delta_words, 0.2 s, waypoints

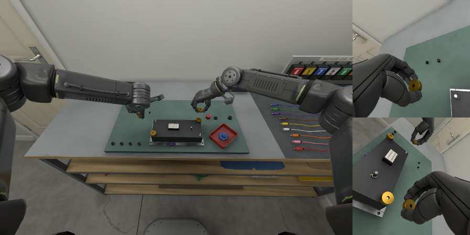R 109 441 431, 1 100 1, -98 0 21, 17, tips 11 22 104, 19 49 105, 5 54 105, -8 36 47, -18 35 43. L -161 449 409, 0 100 -1, 59 -1 -81, 19, tips 13 -23 104, 20 -54 105, 5 -54 105, -9 -36 47, -18 -35 43. Base. Head 0 49. Camera 558, 0 75 66, 100 0 0

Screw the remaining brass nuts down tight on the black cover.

R left 4 near 48 tipnear 1 ccw 23 close 15t501514496i499495498m500491496r500500500l500499500 L right 24 up 7 near 3 ccw 19 tipleft 1 close 15t501487496i499506498m500507497r500500500l501501501 B500500500 E500500
